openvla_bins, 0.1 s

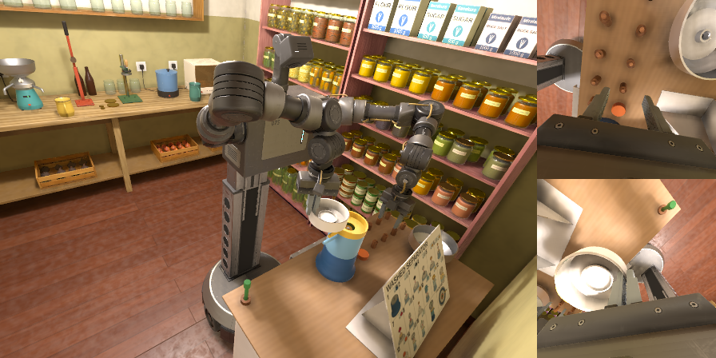R 126 92 822, -11 83 55, -99 -7 -8, 4. L 473 162 1098, -10 83 55, 63 48 -61, 57. Base. Camera 1685, 11 -83 -55

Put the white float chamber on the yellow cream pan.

142 127 138 128 128 128 9 128 128 128 128 128 128 133 128 128 128
